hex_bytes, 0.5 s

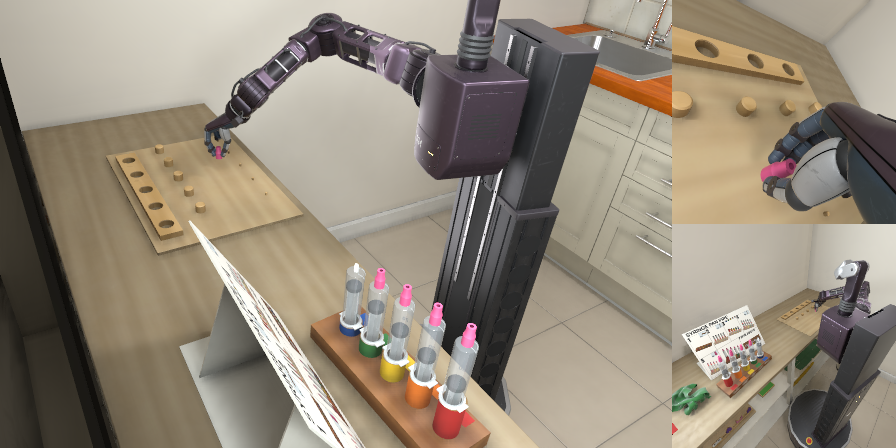R -267 684 1313, -1 100 0, -95 -1 31, 9, tips 13 28 104, 20 50 105, 5 50 106, -8 35 47, -18 35 43. Base. Camera 765, 3 56 83, 100 -6 0

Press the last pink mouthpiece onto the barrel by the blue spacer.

BE63E86CE7FB7FD3D4FFF8008008008008008008008008007F58147EB800800800800800800
